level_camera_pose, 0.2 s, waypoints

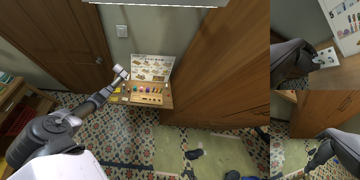R 310 772 -224, 0 100 0, 71 0 70, 96, tips 15 -12 123, 26 105 124, 5 106 125, -16 106 122, -40 102 103. L -140 762 633, 0 100 -1, 11 -1 -99, 25, tips 15 -27 124, 22 -67 125, 5 -67 126, -11 -40 66, -27 -38 59. Base. Head 45 60. Camera 856, 0 87 50, 100 0 0
R578693194500600500571500570096t500500500i500500500m500500500r500500500l500500500 L465690408500600499511499401025t500500500i500500500m500500500r500500500l500500500 B500500500 E500500

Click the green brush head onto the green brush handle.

L465691408500600499511499401025i500501500l500500499
